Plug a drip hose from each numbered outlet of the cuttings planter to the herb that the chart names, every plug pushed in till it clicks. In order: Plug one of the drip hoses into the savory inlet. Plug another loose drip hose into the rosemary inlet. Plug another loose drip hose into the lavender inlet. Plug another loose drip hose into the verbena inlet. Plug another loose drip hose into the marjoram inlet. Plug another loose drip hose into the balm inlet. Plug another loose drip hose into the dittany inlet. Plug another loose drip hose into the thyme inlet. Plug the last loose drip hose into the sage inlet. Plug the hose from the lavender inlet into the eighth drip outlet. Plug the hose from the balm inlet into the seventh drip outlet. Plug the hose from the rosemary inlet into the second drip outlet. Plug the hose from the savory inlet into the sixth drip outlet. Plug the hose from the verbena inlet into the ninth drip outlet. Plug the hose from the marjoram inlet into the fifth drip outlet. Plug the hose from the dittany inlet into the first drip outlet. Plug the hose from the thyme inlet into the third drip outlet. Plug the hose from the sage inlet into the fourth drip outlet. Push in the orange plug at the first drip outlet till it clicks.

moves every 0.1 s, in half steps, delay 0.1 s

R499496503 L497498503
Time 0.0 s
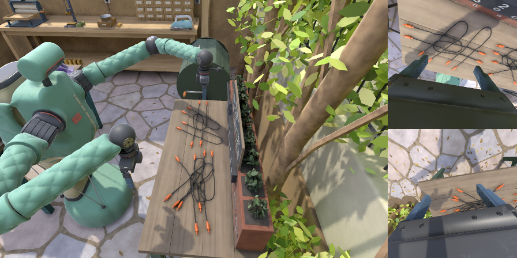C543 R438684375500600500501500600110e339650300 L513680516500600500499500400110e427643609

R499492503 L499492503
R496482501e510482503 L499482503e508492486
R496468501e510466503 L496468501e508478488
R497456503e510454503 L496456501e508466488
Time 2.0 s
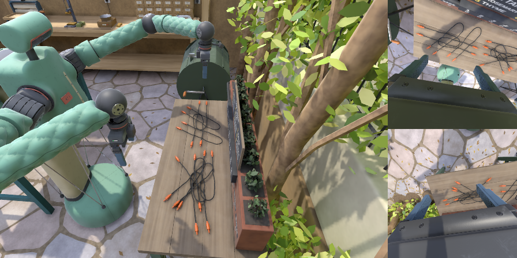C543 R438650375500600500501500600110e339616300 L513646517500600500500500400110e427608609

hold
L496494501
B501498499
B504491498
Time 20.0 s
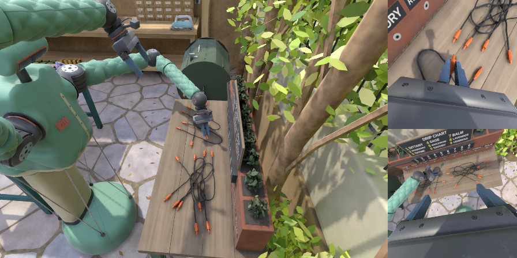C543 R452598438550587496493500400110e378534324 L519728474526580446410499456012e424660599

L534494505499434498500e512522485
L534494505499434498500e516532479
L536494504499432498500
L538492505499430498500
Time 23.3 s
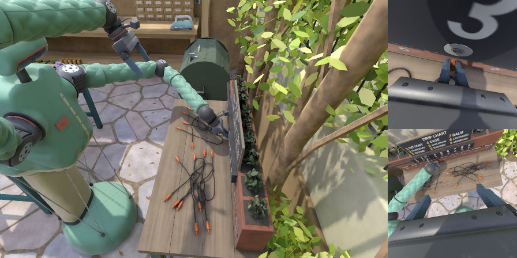C543 R451598438550586496493500400110e378534324 L550730476564577496493500400012e440670579

L509498497
hold
hold
L504496499
L499496498499500498514
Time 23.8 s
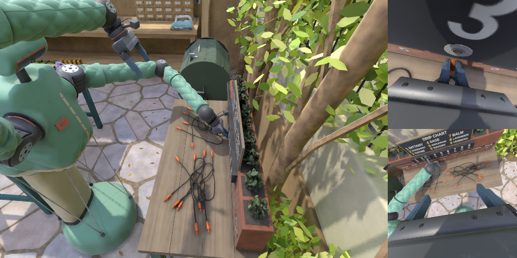C543 R452598438550587496493500400110e378534324 L550730476564577496493500400012e440670579

hold
hold
hold
L494494500
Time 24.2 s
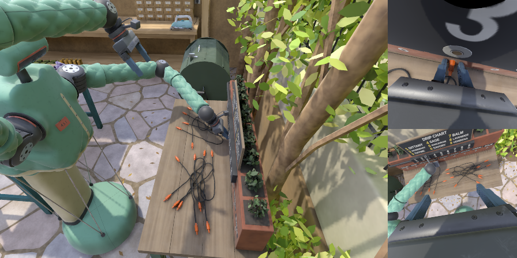C543 R452598438550587496493500400110e378533324 L550730476564577495493500400026e440671579

L483480500
L470468499501498497503
L444466493501488497500e498494505
L423474482500472500500e507500491
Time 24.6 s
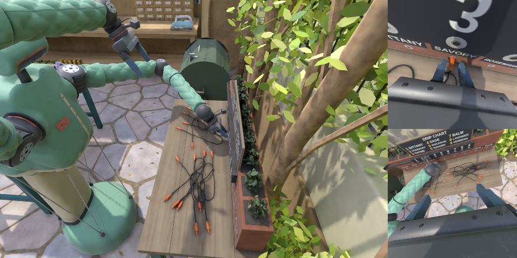C543 R451598439550587496493500400110e378533324 L543725476565576498497500400029e439669582

L431484468500454500500e529512457
L449496455500442500500
L467504446500434500500
L475504445502432499500
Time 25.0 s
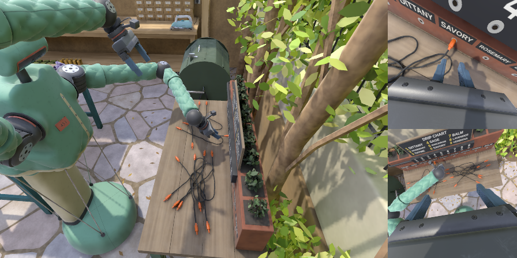C543 R451598438550587496493500400110e378534324 L532724467561576523536499407029e446673569

L479502448503432501500e554530382
L478500446502430499500e550528377
L479498448502432499500e545514381
L475502445502432499500e547484380
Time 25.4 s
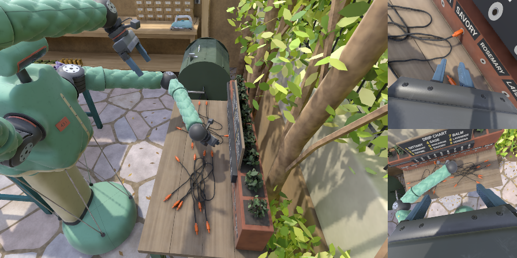C543 R452598438550587496493500400110e378533324 L528725457542576550576500435029e456678546

L478500446502432499500e549444384
L481498449500436500500e545414392
L484496457500444500500e533420406
L487496471500460500500e520450428
